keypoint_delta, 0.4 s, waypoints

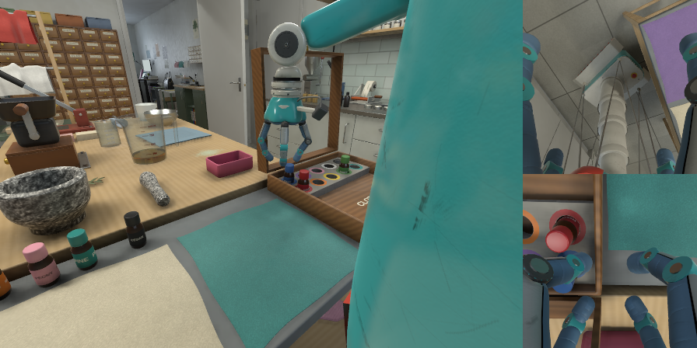R 49 174 487, 0 100 -1, -100 0 9, 42, tips 0 -28 123, 27 0 124, 0 28 124, -28 0 123. L -378 -17 -250, -1 100 -1, -86 0 52, 126, tips 0 73 123, 73 0 123, 0 -73 123, -73 0 123. Base. Head -60 24. Camera 1152, 0 41 91, 100 0 0

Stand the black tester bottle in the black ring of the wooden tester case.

R369499420493501500502500499t500500500i500500500m500500500r500500500 L500500500 B500500500
